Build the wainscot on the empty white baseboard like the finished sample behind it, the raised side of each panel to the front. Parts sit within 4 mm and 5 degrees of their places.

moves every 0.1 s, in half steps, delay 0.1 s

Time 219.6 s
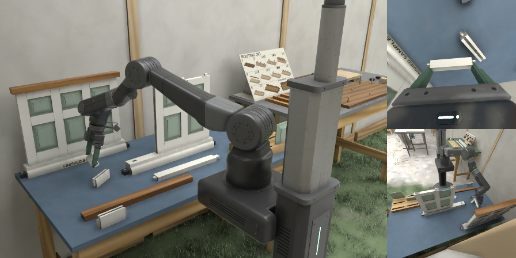C522 R387686631480597489551500414098e456578584

R501500480526458468500
R491500487529458468500
R484500494531458472500
R478500500534458475500
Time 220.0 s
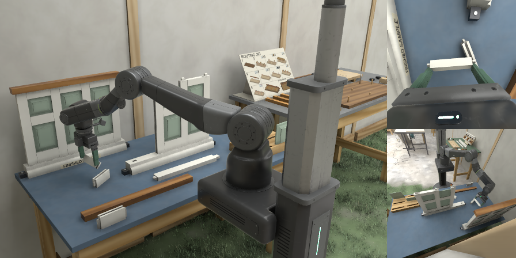C522 R386686627506600507576500435098e449584574

R476500507536458478500
R472502512537458480500
R471508515539458483500
R473516518540460488500
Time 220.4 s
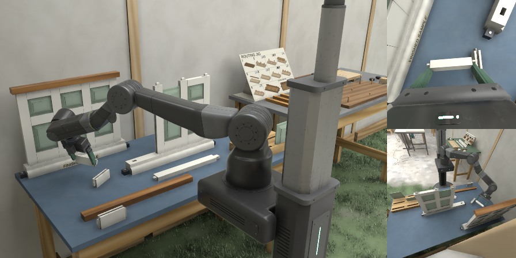C522 R380687629515592537593500462098e443594565

R481528515539462490500
R489540512537464494500
R494544506529470497500
R501544502522476500500
